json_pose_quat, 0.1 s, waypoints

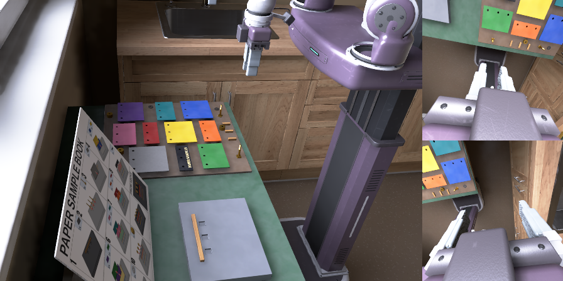R 336 -416 1170, 0 0 -100, 0 -100 0, 94. L 305 33 1113, 0 0 -100, 0 -100 0, 25. Base. Camera 623 941 1555, -20 -79 -59, -98 19 8
{"right": {"position": [0.336, -0.416, 1.170], "rotation": [0.001, -1.000, 0.000, 0.001], "gripper": 0.094}, "left": {"position": [0.305, 0.033, 1.113], "rotation": [0.002, 1.000, 0.000, 0.002], "gripper": 0.025}, "base": [0.000, 0.000, 0.000]}

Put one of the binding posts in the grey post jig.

{"right": {"position": [0.336, -0.416, 1.151]}, "left": {"position": [0.304, 0.032, 1.093], "rotation": [-0.001, 1.000, 0.000, -0.001]}, "base": [0.001, 0.000, 0.000]}
